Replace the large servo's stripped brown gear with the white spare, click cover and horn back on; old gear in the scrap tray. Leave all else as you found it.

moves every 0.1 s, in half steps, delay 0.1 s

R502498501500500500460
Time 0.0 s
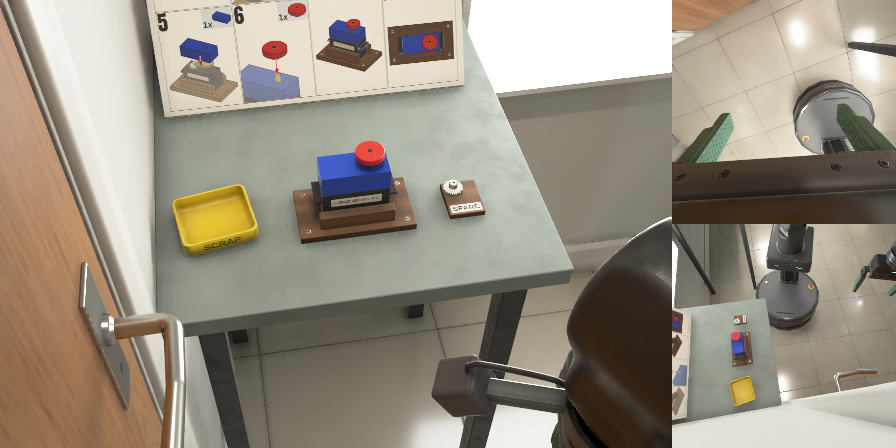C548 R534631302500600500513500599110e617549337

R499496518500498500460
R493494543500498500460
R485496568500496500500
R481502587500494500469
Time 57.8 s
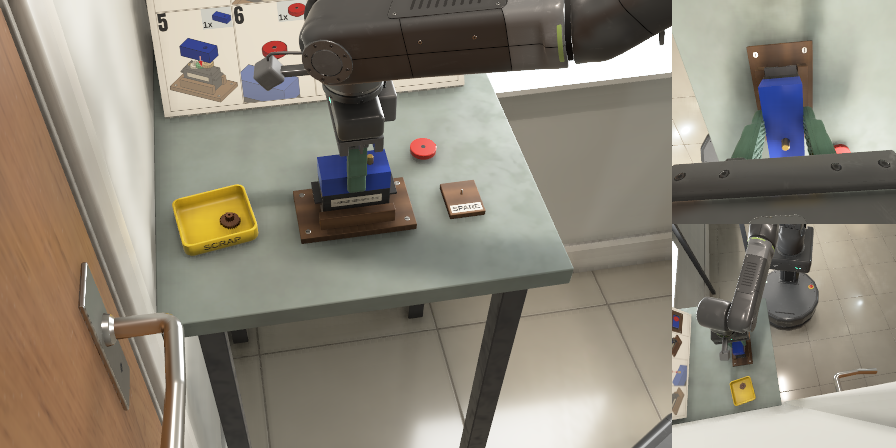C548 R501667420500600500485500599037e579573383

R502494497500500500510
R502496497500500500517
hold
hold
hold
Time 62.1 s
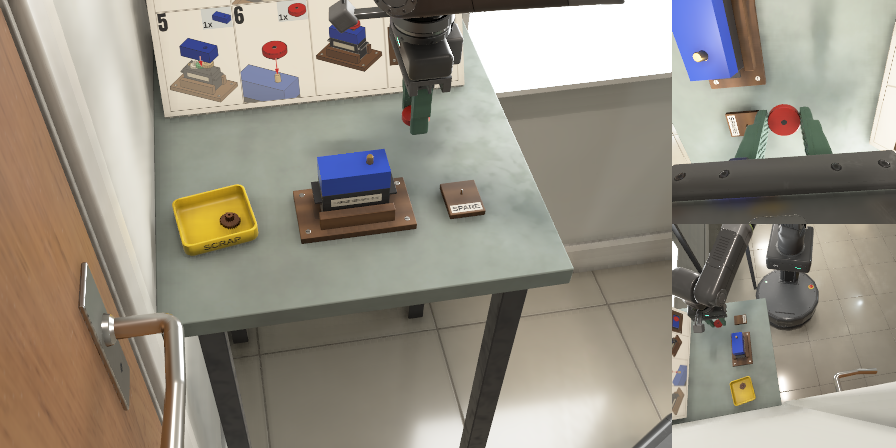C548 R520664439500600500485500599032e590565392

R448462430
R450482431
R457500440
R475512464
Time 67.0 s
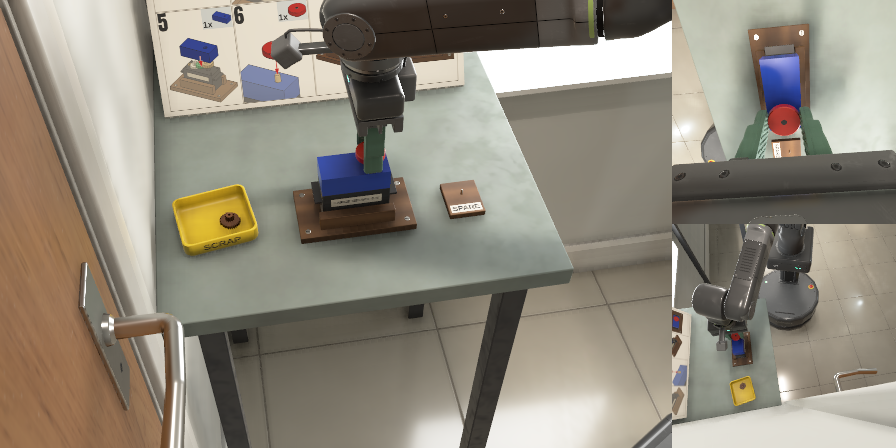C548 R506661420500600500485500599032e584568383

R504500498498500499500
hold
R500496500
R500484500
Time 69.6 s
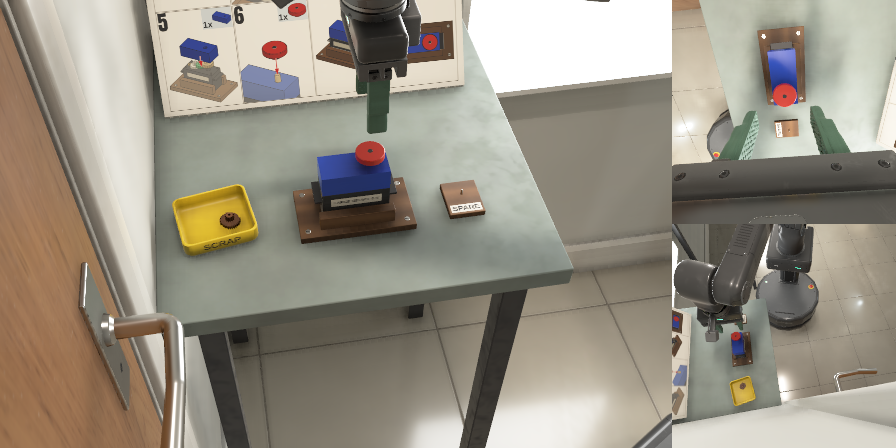C548 R506643420500600500485500599054e588564382

hold
hold
hold
hold
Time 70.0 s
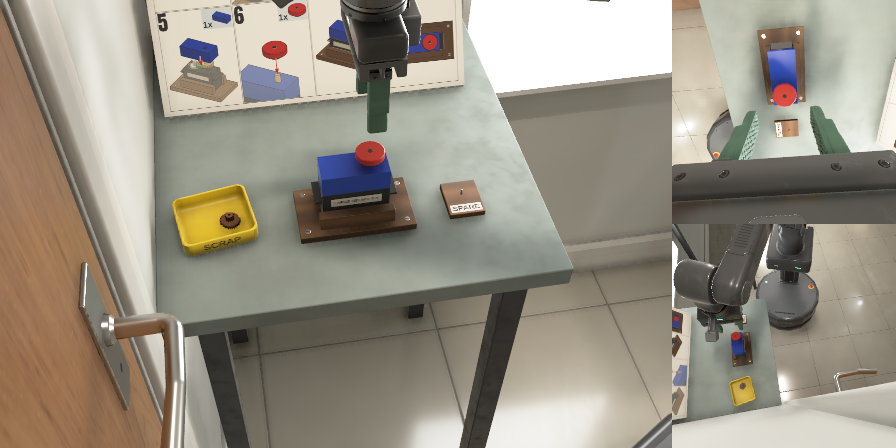C548 R506643420500600500485500599054e588564382

done
